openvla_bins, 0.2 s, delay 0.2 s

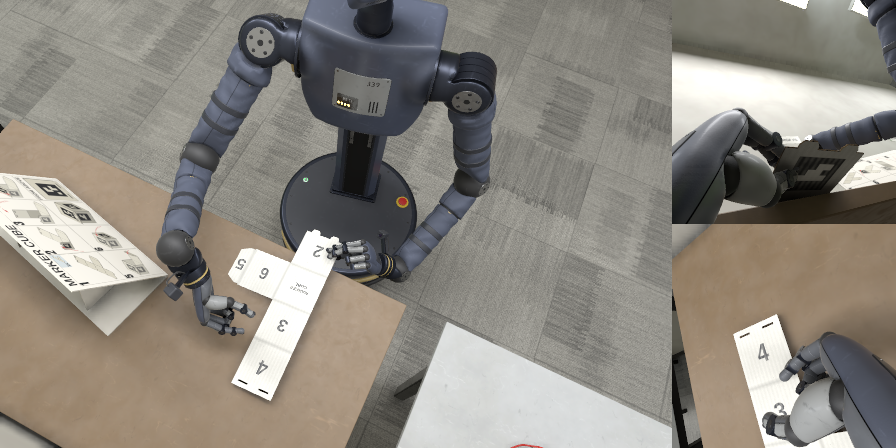R -202 213 1087, 87 40 29, -49 75 44, 23, tips 15 20 125, 16 73 126, 6 43 74, -10 40 66, -22 39 60. L -10 76 1255, -98 8 -18, -12 50 86, 0, tips 15 -41 123, 24 -51 125, 7 -51 125, -10 -40 62, -21 -39 56. Base. Camera 1196, 4 -40 -91

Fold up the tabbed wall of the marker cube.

126 135 121 133 156 131 61 128 128 128 128 128 128 128 128 128 128 128 128 128 128 128 130 127 122 109 111 129 0 128 128 128 128 128 128 128 128 128 128 127 127 128 128 127 128 128 128
